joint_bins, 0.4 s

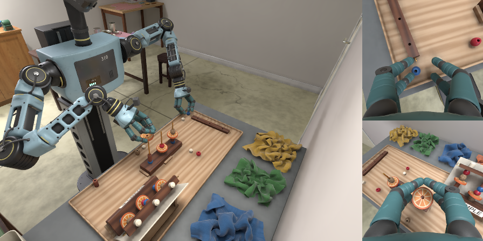R joints 47 46 -44 134 46 -79 127, 485 -82 213, 64 39 -66, 51 -86 0, 0, tips 19 -4 131, 19 8 131, -19 30 131, -19 -30 131. L joints 29 101 -60 138 53 -36 127, 390 306 43, 48 -18 -86, -35 -94 0, 33, tips 19 25 131, 19 -25 131, -19 -25 131, -19 25 131. Torso joints 658. Base. Camera 911 -486 736, -45 64 -63, 81 59 2

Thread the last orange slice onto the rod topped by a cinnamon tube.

122 128 125 127 118 133 130 1 128 128 128 128 128 128 128 128 128 128 128 128 128 128 128 128 128 128 128 76 128 128 128 128 128 128 128 128 128 128 128 128 128 128 128 128
